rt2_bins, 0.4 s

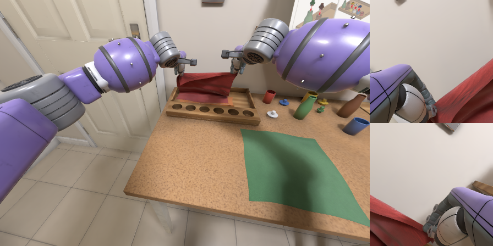R 758 -112 165, 42 -1 -91, 91 -2 42, 0, tips 14 51 120, 23 52 124, 4 56 126, -12 49 122. L 782 104 136, 42 -1 -91, -91 2 -42, 0, tips 14 -46 122, 17 -57 125, 4 -55 124, -12 -51 122. Base. Head 8 42. Camera 214 11 361, 74 10 -67, 14 -99 0

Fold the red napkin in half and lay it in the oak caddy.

0 130 128 170 128 119 128 255 128 128 128 128 128 128 128 128 128 128 128 128 127 128 164 128 120 128 255 128 128 128 128 128 128 128 128 128 128 128 128 128 128 128 128 128
